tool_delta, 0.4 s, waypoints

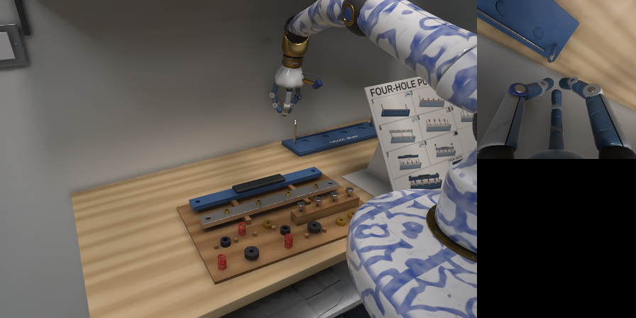R 133 353 1052, -10 98 18, -89 -1 -45, 12, tips 0 -14 147, 12 7 147, -12 7 146. Base. Camera 488, -2 44 90, 100 4 0

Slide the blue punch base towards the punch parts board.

R504503525500500497501t500500500i501500500m500500500 B500500500
